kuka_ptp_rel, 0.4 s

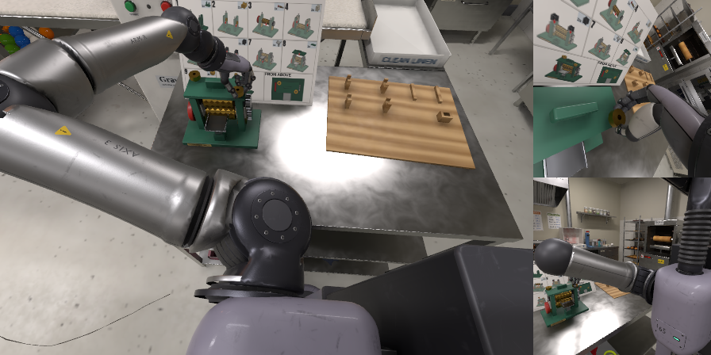R joints 113 5 -86 112 45 -47 44, 163 -553 159, 0 0 -100, -82 -57 0, 15, tips -2 25 101, 19 52 104, 5 55 105, -8 35 48. Torso joints 715. Base. Head -86 60. Camera 57 -71 571, 4 -50 -87, -100 -7 0

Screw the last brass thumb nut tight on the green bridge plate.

PTP_REL {A1 -0.17, A2 0.41, A3 0.19, A4 -0.60, A5 -0.07, A6 -0.16, A7 0.25}
GRIP(0.4)
SET_thumb({thumb_x 4.0, thumb_y -2.8, thumb_z 1.9})
SET_index({index_x 0.5, index_y 2.9, index_z 1.3})
SET_middle({middle_x 0.7, middle_y 0.9, middle_z 0.2})
SET_ring({ring_x 0.0, ring_y 1.2, ring_z -1.1})
